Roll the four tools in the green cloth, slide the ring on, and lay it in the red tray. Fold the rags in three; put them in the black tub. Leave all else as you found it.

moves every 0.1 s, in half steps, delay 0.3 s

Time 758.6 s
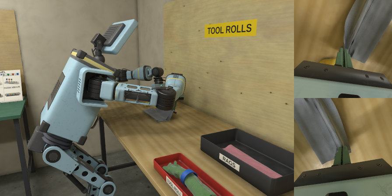C514 R536617618492596526598503517002e519576530 L519615669509597475413496451002e444574714

R479500492501472496500 L473500490501526494500
R482502490500472492500 L475502491504526493500
R480504490500472490500 L477504491508526491500
R480506490499472487500 L477506491510528492500
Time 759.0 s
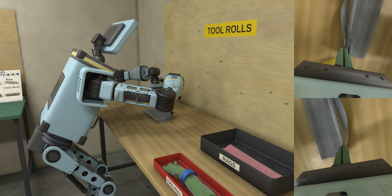C514 R531616616490596527592499540002e519577527 L513615667510596473404502471002e441575717

R479508492497472485500 L477508493512528492500
R481510492497474483500 L477510493512526492500
R481510492497474485500 L477510491512526490500
R479510492497474485500 L478512489512528490500
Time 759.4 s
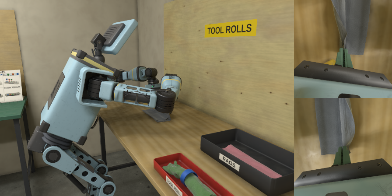C514 R527618614493597524582491556002e519577525 L508616665511597478401508489002e438576718

R479512492497474487500 L480512490512528492500
R477516491494472491500e500498498 L478516489513528497500
R475520491489470492500e503494507 L474522488514528501500e502496498
R475524493488470491500 L475526491516528503500e507496495
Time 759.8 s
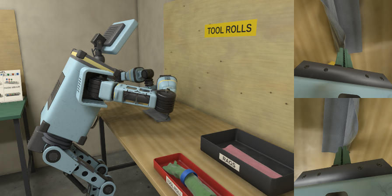C514 R523620612500598522568484571002e518578524 L504618663514598484402515510002e437577719

R477524493486472491500 L477526491516528503500e509498494
R481522492485476493500 L481522492515526505500
R487516493487480495500 L487514495513520507500
R495506497490488498500 L492506498507512504500
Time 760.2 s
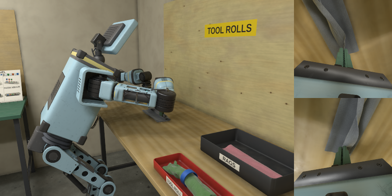C514 R517625611502599513550488586002e519577526 L498624661510599493406512532002e438576719

R500502498496496499500 L498502500
R500500500
hold
hold
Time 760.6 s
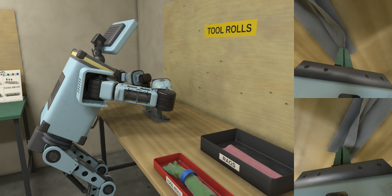C514 R516627610503600506541493591002e519577529 L497625661507600498410507542002e440576717

hold
hold
R500498500
hold
